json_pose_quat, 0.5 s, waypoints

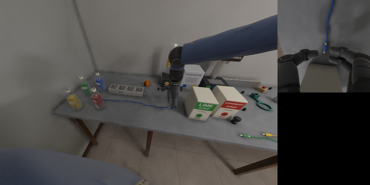R 647 121 64, 6 -11 -99, 87 49 0, 29, tips 0 -26 158, 15 25 160, -15 25 160. Base. Head 35 40. Camera 126 47 569, 62 44 -65, 58 -81 0
{"arm": {"position": [0.647, 0.121, 0.064], "rotation": [0.053, 0.503, 0.862, -0.031], "gripper": 0.029, "thumb": [0.000, -0.026, 0.158], "index": [0.015, 0.025, 0.160], "middle": [-0.015, 0.025, 0.160]}, "base": [0.000, 0.000, 0.000], "head": [0.619, 0.700]}

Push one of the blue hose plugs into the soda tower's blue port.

{"arm": {"position": [0.648, 0.125, 0.047], "thumb": [0.000, -0.027, 0.159], "middle": [-0.015, 0.024, 0.161]}}
